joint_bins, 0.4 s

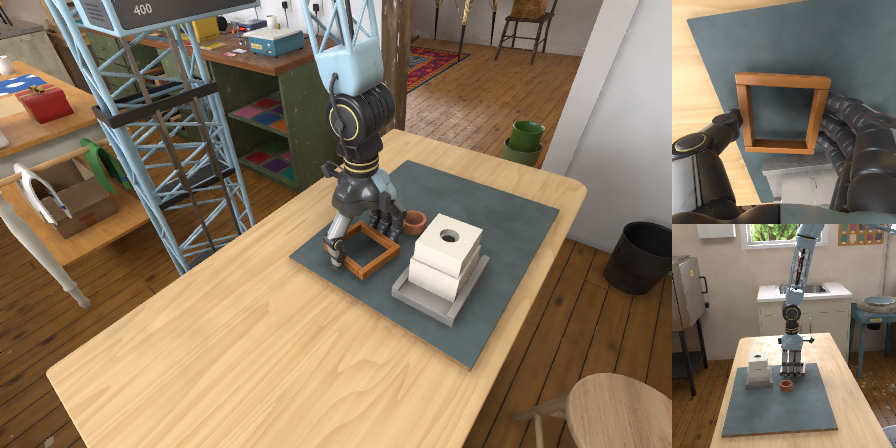R joints -1 64 1 102 -3 13 -80, 678 17 50, 0 0 -100, 11 99 0, 101, tips 0 -66 176, 30 58 178, 0 58 178, -30 58 178. Torso joints 809. Base. Camera 1015 -380 550, -55 53 -65, 73 68 -6

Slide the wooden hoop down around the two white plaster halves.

129 112 129 137 126 136 129 145 128 119 129 128 133 129 128 133 129 128 133 129 128 128 128 128
